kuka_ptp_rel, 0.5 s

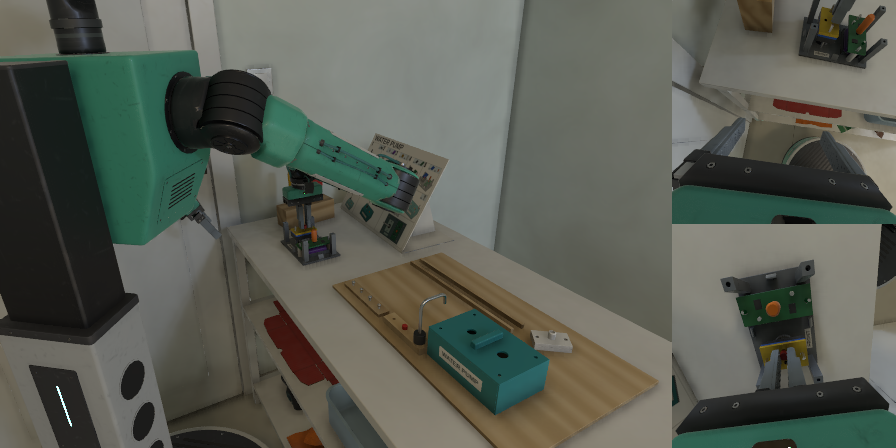R joints 48 41 -64 100 -120 92 13, 553 -217 75, -1 0 -100, -62 78 1, 10. L joints 14 23 -43 124 27 -84 3, 450 35 96, 33 -41 -85, -78 -62 0, 110. Torso joints 707. Base. Camera -644 -571 610, 90 19 -40, 20 -98 -3

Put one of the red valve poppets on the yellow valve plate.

R: PTP_REL {A1 -0.70, A2 -0.01, A3 -0.46, A4 -0.40, A5 -1.18, A6 -1.34, A7 -0.14}
R: GRIP(0.0)
